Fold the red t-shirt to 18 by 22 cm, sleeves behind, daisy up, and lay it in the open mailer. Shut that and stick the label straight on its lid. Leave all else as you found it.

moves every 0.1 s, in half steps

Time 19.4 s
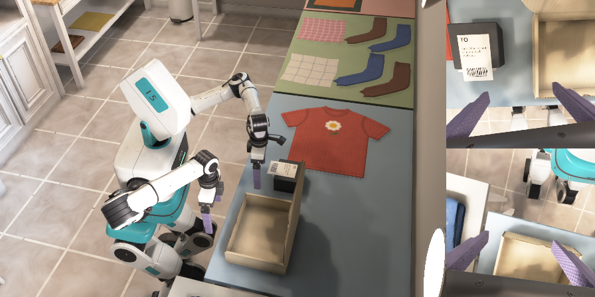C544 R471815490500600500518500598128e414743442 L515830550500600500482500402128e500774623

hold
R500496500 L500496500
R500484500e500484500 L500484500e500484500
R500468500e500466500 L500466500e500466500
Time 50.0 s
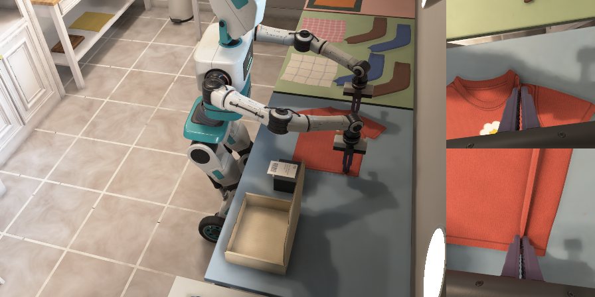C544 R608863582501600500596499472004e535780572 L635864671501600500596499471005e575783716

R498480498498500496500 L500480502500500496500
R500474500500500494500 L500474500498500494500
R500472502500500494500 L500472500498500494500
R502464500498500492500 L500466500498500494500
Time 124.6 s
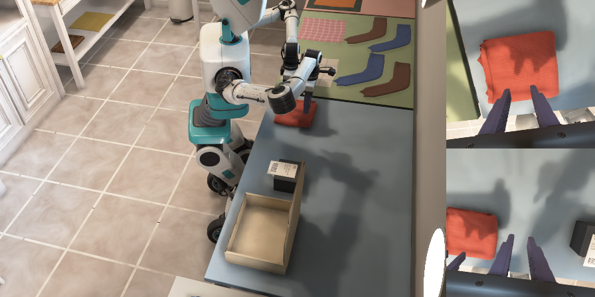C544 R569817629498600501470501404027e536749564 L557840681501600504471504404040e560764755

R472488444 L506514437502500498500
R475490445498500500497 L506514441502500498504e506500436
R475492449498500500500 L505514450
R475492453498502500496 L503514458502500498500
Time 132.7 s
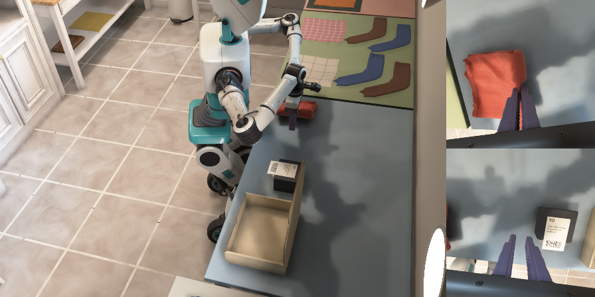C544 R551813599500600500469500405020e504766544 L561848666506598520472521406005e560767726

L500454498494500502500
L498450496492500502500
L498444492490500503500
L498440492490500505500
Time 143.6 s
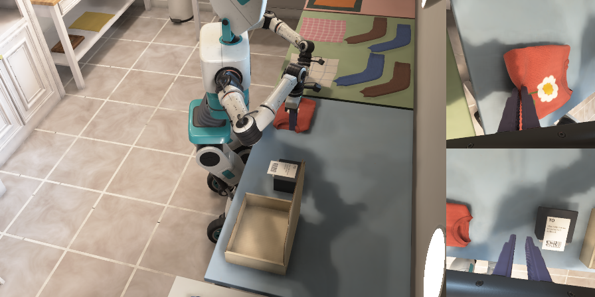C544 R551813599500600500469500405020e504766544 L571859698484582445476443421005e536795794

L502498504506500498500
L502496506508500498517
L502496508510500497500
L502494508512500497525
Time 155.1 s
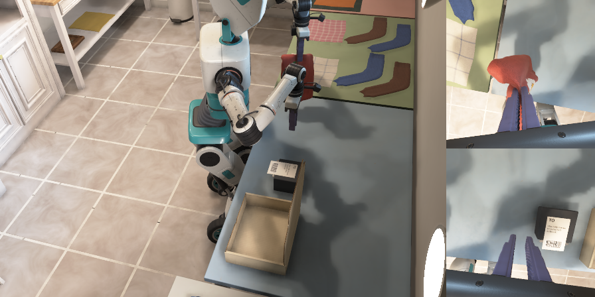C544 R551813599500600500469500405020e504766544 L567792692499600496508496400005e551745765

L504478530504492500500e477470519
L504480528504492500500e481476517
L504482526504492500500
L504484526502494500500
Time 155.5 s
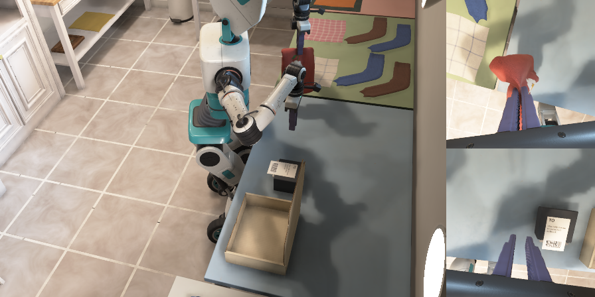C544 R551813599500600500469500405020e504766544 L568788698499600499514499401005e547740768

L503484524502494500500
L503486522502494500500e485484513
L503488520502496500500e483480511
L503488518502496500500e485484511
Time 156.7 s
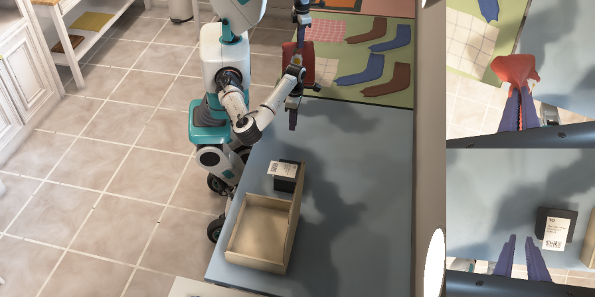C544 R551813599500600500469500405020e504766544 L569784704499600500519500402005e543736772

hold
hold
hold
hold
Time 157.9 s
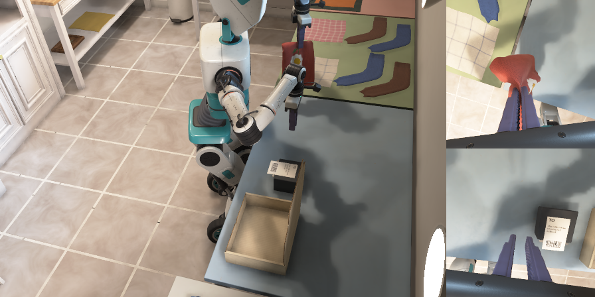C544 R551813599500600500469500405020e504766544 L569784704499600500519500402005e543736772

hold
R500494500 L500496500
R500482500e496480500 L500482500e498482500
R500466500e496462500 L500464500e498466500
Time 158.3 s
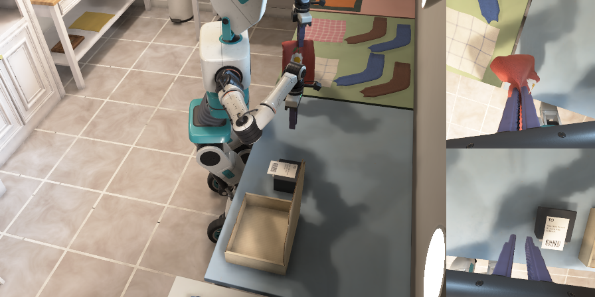C544 R551811599500600500469500405020e504764544 L569782704499600500519500402005e543735772

R498454500e500456500 L500454500e498458500
R498452500e502460500 L500452500e498458500
R500458500e500462500 L500458500e500460500
R500466500e500462500 L500464500e500462502
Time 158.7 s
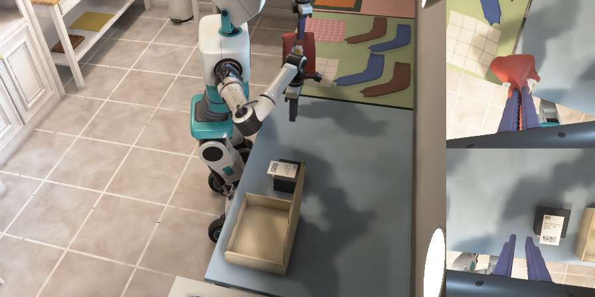C544 R551801599500600500469500405020e504755544 L569772704499600500519500402005e543726771

R500476500e496464498 L500474500e500464504
R500490500 Le500482504
hold
hold
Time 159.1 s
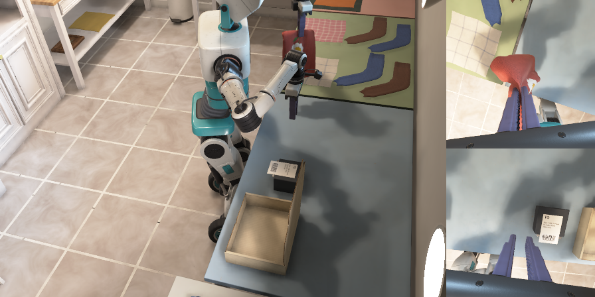C544 R551798599500600500469500405020e504750544 L569769704499600500519500402005e543721772

hold
hold
hold
B499500502
B497500507
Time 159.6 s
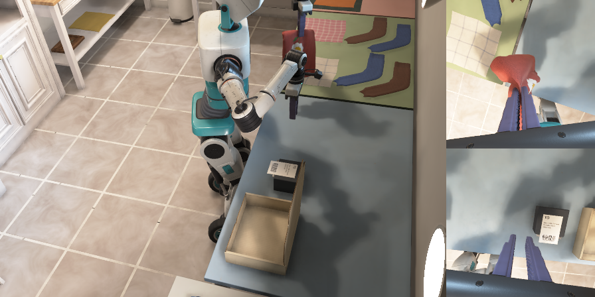C544 R551798599500600500469500405020e504750544 L569769704499600500519500402005e543721772

B494500515
B491500523
B488500531
B486499538
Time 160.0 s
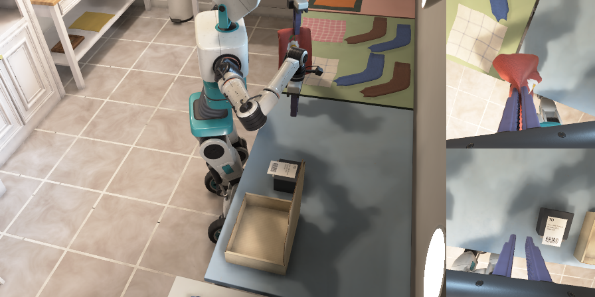C544 R553798604500600500475500403020e509750546 L564769711499600500525500403005e533721776

R500500502 L498500502 B483499544
B480499550
L498498500500498498500 B478499556
L498498500 B476499562
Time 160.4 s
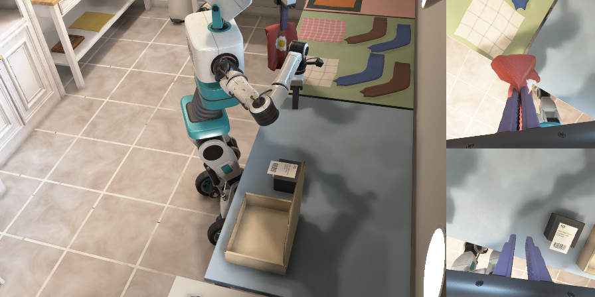C544 R555798614500600500488500401020e521750552 L551769721499600500537500407005e509721783

R500498500 B474499567
B473498571
B471498574
B470498577
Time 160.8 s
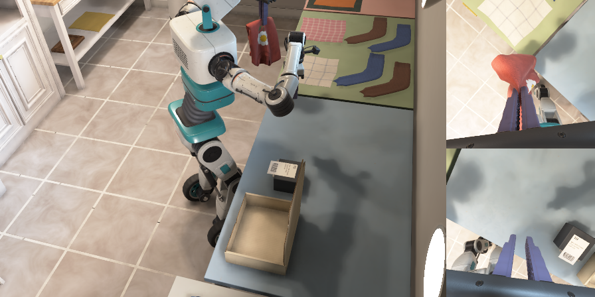C544 R554798633500600500512500401020e535750564 L526769737500600500559500419005e474721787

R500500500 B469498580
B468497582
B468497583
B468497583
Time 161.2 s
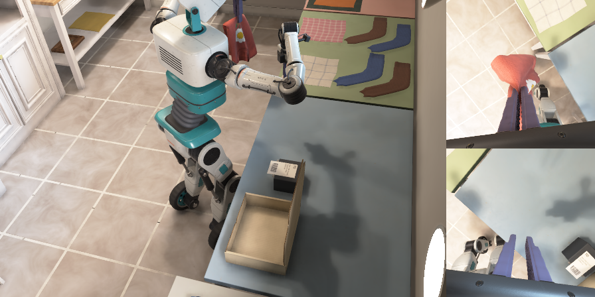C544 R549798653500600500536500407020e548750580 L496769746500600500577500436005e433721781

B469498582
B469498581
B469498579
B470498576
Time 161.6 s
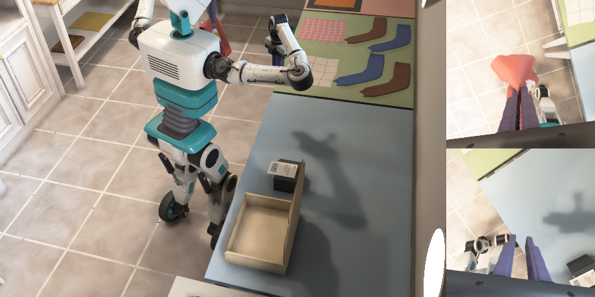C544 R540798670500600500558500418020e556750600 L465769747500600500590500457005e395721766

B472498573
B474498569
B475498565
B477499559
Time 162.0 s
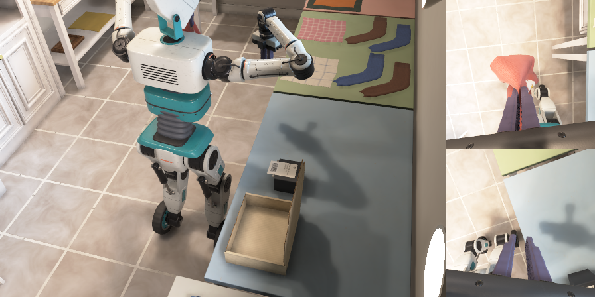C544 R529798683500600500574500432020e560750617 L440769742500600500597500477005e367721746

B479499554
B481499548
B484499541
R502500498 B487500534
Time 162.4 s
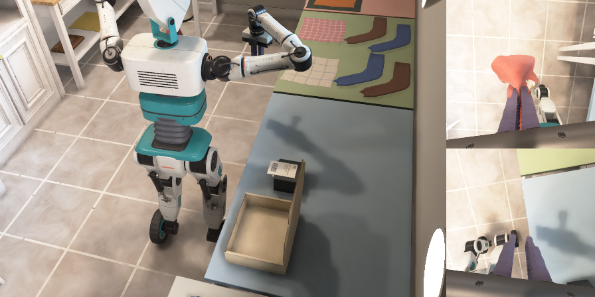C544 R519798690500600500583500444020e560750630 L422769735500600500600500492005e350721728

B490500527
B492500520
B495500512
L502500500 B498500505
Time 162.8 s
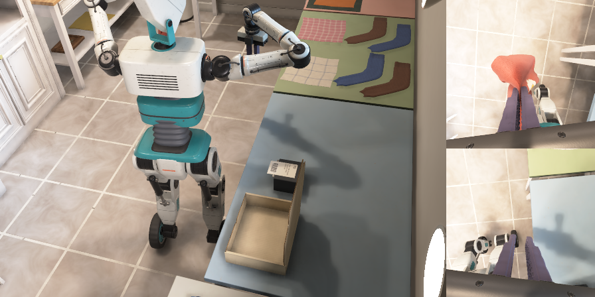C544 R515798692500600500586500450020e559750635 L415769731500600500600500498005e343721720

L502500502 B494500501
L502500502 B484500500
R500500496 L500498496500500500500 B472500500
B461500500
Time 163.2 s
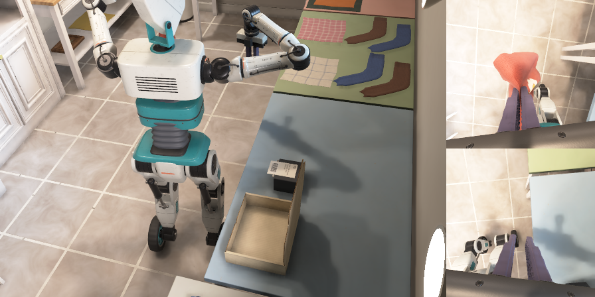C544 R514798687500600500587500450020e558750629 L414769726500600500600500499005e343721714

B452500500
B445500500
B440500501
B436500501
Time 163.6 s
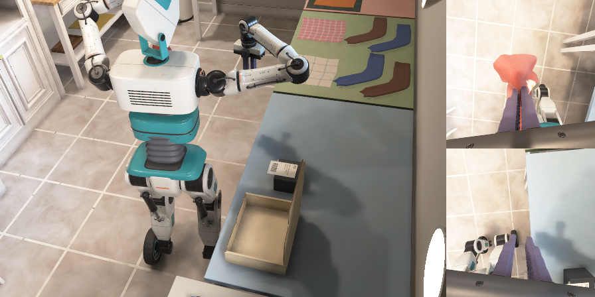C544 R510798663500600500587500450020e554750606 L410769703500600500600500498005e338721691

B435500500
B436500500
B439500500
B444500500
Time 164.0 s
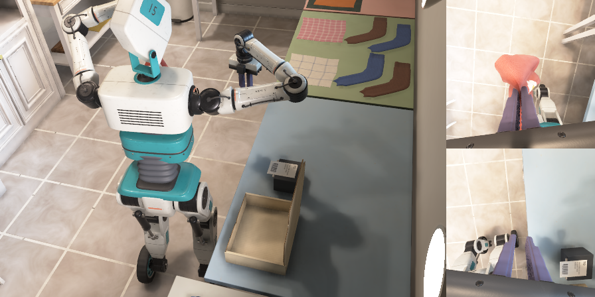C544 R505798635500600500587500450020e549750578 L405769674500600500600500499005e333721663

B450500500
B459500500
B469500500
B480500500
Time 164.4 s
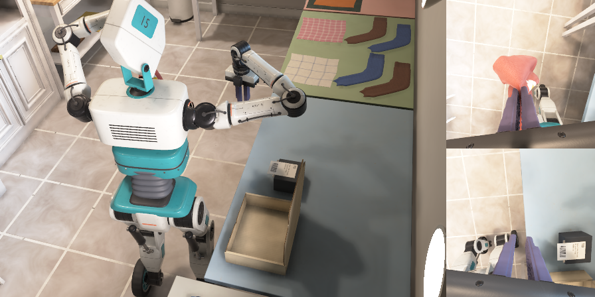C544 R501798617500600500587500450020e546750560 L402769656500600500600500499005e330721644

B491500500
hold
hold
B499500500
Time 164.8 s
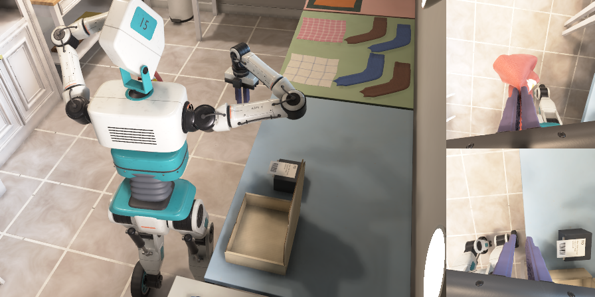C544 R501798615500600500587500450020e545750557 L401769654500600500600500499005e330721642

hold
hold
hold
hold
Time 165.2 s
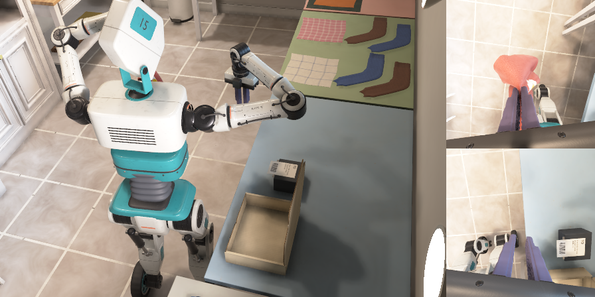C544 R501798614500600500587500450020e545750557 L401769654500600500600500499005e330721642

hold
hold
hold
hold
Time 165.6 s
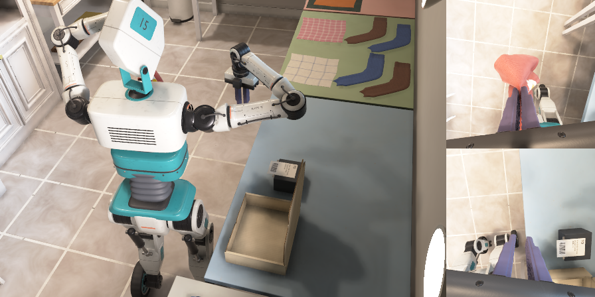C544 R501798614500600500587500450020e545750557 L401769654500600500600500499005e330721642

hold
hold
hold
hold
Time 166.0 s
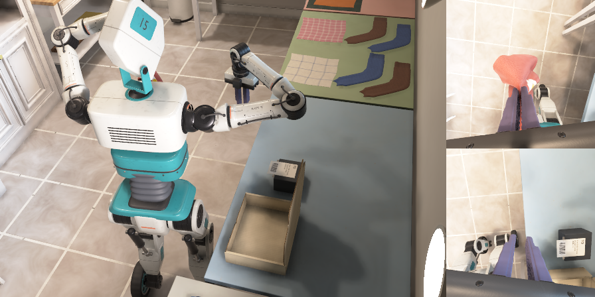C544 R501798614500600500587500450020e545750557 L401769654500600500600500499005e330721642

hold
hold
hold
hold
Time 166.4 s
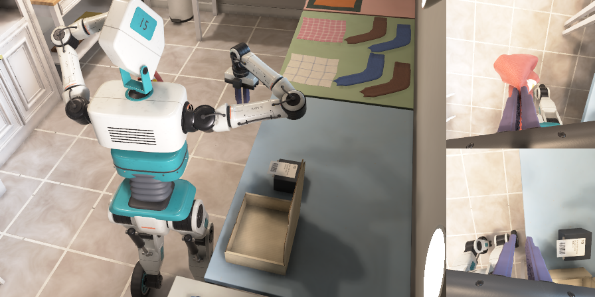C544 R501798614500600500587500450020e545750557 L401769654500600500600500499005e330721642

hold
hold
hold
hold
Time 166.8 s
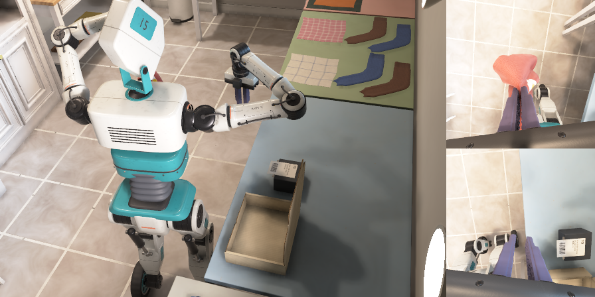C544 R501798614500600500587500450020e545750557 L401769654500600500600500499005e330721642

hold
B500500497
B500500492
B500500486
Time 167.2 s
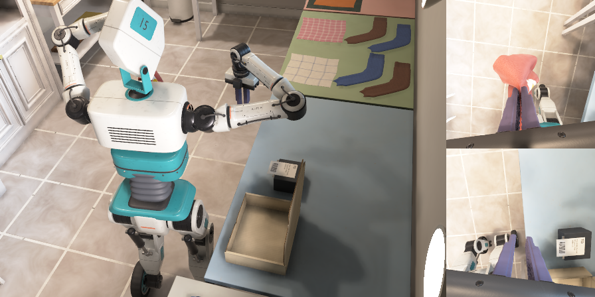C544 R501798613500600500586500449020e545750556 L402769654500600500600500497005e331721642

B500500481
B500500475
B500500469
L502500500 B500500463
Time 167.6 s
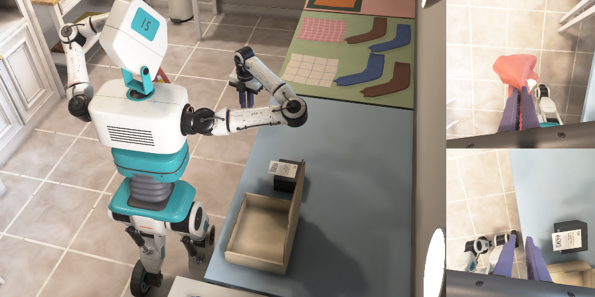C544 R506798606500600500582500443020e545750545 L409769654500600500600500490005e337721648

R502500498 B500500457
B500500452
B500500448
B500500444
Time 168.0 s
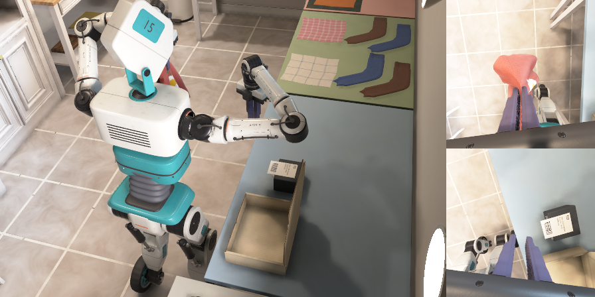C544 R512798591500600500573500432020e542750525 L424769652500600500597500476005e352721657

B500500439
B500500435
B500500431
L502498498500502500500 B500500428
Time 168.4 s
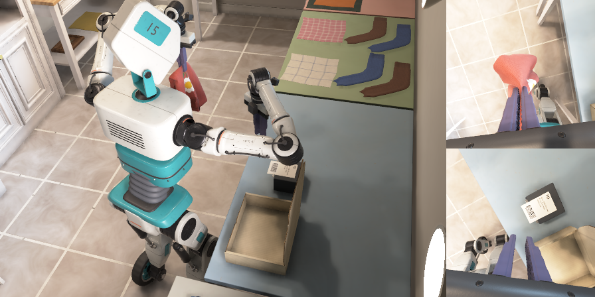C544 R517798570500600500558500419020e534750499 L443769647500600500591500458005e373721666

R500500498 B500500425
L500500500 B500500422
B500500420
B500500418
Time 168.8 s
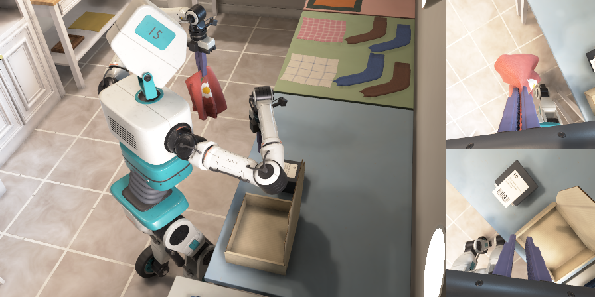C544 R518798547500600500540500408020e517751471 L461769638500600500580500439004e400721670

B500500417
B500500416
B500500415
B500500415
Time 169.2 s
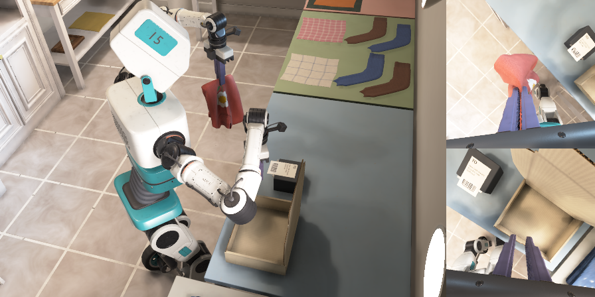C544 R512798519500600500516500401020e492751445 L480769621500600500562500421004e430721668

B500500416
B500500417
B500500417
B500500419
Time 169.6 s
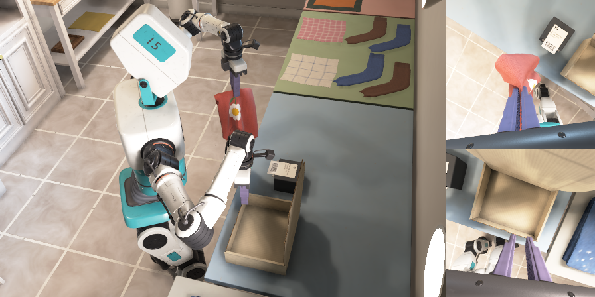C544 R497798490500600500487500401020e461751427 L496769597500600500537500407004e458721659

B500500421
B500500424
B500500426
B500500429
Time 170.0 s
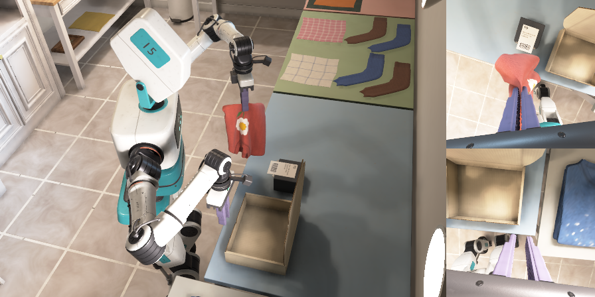C544 R480798471500600500464500407020e430751418 L503769575500600500514500401004e481721644

B500500433
B500500437
B500500441
B500500446
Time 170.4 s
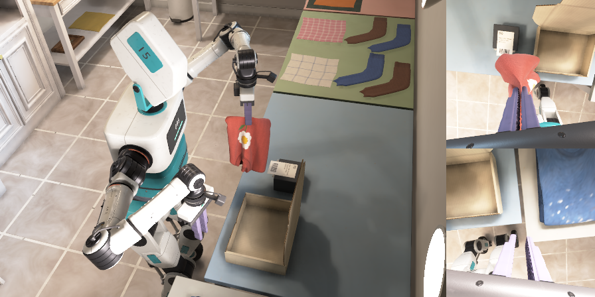C544 R462798458500600500446500416020e402751416 L506769556500600500494500400004e497721628

B500500451
R502500502 B500500455
B500500460
B500500466
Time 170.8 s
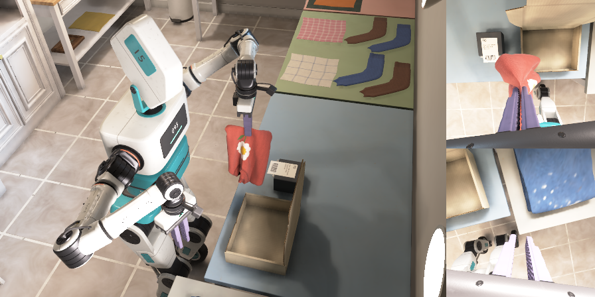C544 R448798451500600500435500424020e383750418 L505769542500600500480500402004e506721614

L500500502 B500500472
B500500477
B500500483
R502500500 B500500489
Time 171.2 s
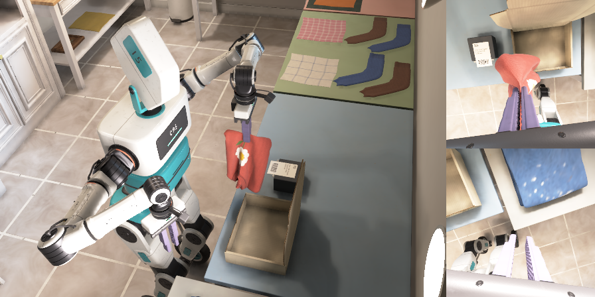C544 R440798449500600500430500429020e374750420 L504769535500600500473500404004e510721607

hold
hold
hold
hold
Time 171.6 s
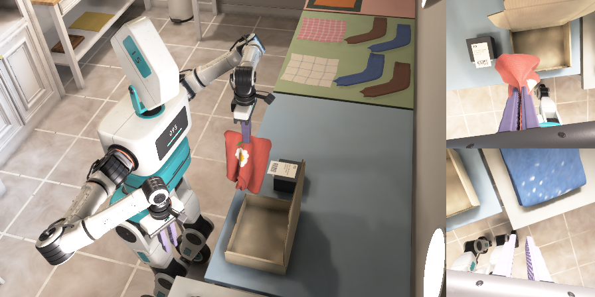C544 R440798448500600500429500429020e373750421 L503769535500600500472500404004e511721607

hold
hold
hold
hold
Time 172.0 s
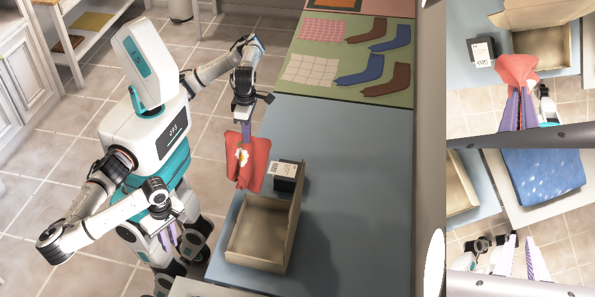C544 R440798448500600500429500429020e373750421 L503769535500600500472500404004e511721607

hold
hold
hold
hold
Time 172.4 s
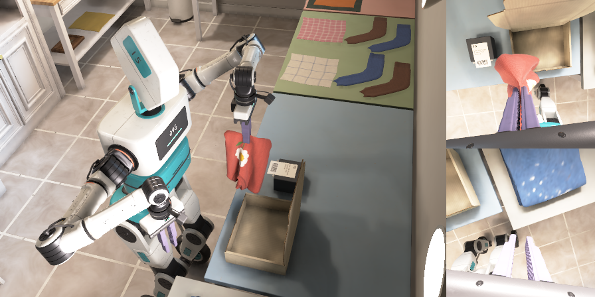C544 R440798448500600500429500429020e373750421 L503769535500600500472500404004e511721607

hold
hold
hold
hold
